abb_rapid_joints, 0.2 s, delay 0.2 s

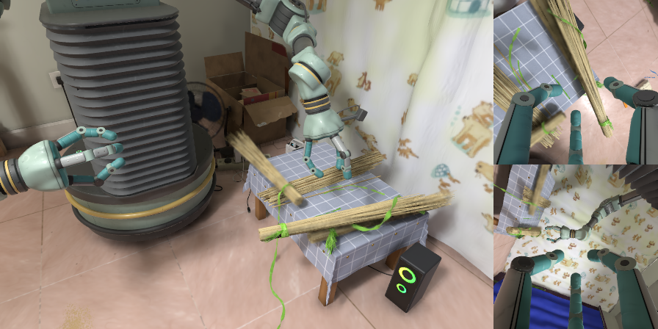R joints 29 27 -27 68 -84 97 57, 491 -93 531, -5 100 0, 1 0 100, 42, tips 0 -29 147, 25 15 147, -25 14 147. L joints 51 45 -67 78 -154 72 10, 606 374 396, 40 11 -91, 91 -14 39, 64, tips 0 56 147, 27 -16 147, -28 -16 147. Torso joints 25. Camera 1063 -102 834, -74 38 -56, 47 88 -2
T_ROB_R: MoveAbsJ [29.5,26.6,-27.0,67.6,-84.2,97.4,57.3], vmax, fine, tool0;
T_ROB_R: g_MoveTo 41.8;
T_ROB_R: Set_thumb [0.0,-29.0,146.7];
T_ROB_R: Set_index [25.0,14.6,146.9];
T_ROB_R: Set_middle [-24.8,14.4,146.8];
T_ROB_L: MoveAbsJ [50.8,45.5,-67.4,77.9,-154.4,72.2,9.7], vmax, fine, tool0;
T_ROB_L: g_MoveTo 64.2;
T_ROB_L: Set_thumb [0.0,56.0,146.8];
T_ROB_L: Set_index [27.4,-16.1,146.9];
T_ROB_L: Set_middle [-28.1,-16.2,146.8];
Set_torso [24.6];

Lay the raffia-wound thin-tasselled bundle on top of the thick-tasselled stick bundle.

T_ROB_R: g_MoveTo 42.1;
T_ROB_R: Set_thumb [0.0,-29.1,146.9];
T_ROB_R: Set_index [25.6,15.1,146.8];
T_ROB_R: Set_middle [-24.9,14.1,146.8];
T_ROB_L: MoveAbsJ [52.5,49.5,-67.9,86.2,-154.9,77.5,10.9], vmax, fine, tool0;
T_ROB_L: g_MoveTo 64.4;
T_ROB_L: Set_thumb [0.0,56.2,146.8];
T_ROB_L: Set_index [27.4,-16.2,146.8];
T_ROB_L: Set_middle [-28.2,-16.2,146.8];
